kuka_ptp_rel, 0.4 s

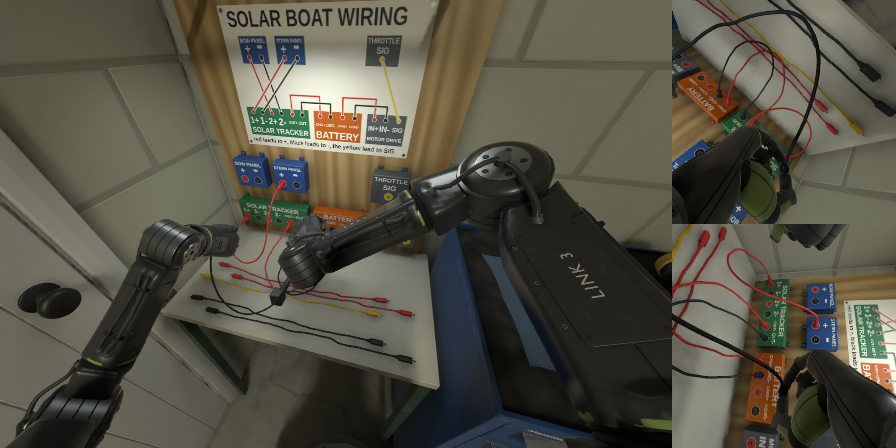R joints 106 3 -117 103 37 -84 63, 536 12 182, 55 -54 -64, 78 61 15, 3, tips 18 34 106, 20 58 108, 6 45 63, -11 43 56, -22 42 51. L joints 31 33 -16 119 22 -90 -82, 549 306 183, 72 60 -34, -31 73 61, 3, tips 18 -34 106, 19 -58 109, 6 -45 63, -10 -43 56, -22 -42 51. Torso joints 405. Base. Head -2 39. Camera 109 -1 585, 77 -3 -63, -3 -100 0

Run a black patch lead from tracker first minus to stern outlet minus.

R: PTP_REL {A1 0.95, A2 1.35, A3 0.57, A4 -6.37, A5 -6.57, A6 18.50, A7 -8.14}
R: GRIP(0.0)
L: PTP_REL {A1 5.38, A2 -0.60, A3 -7.10, A4 -14.87, A5 4.22, A6 8.71, A7 -16.17}
L: GRIP(0.0)
L: SET_thumb({thumb_x 0.1, thumb_y -1.0, thumb_z -0.5})
L: SET_index({index_x -0.1, index_y 1.0, index_z -0.5})
SET_torso({t1 -0.9})
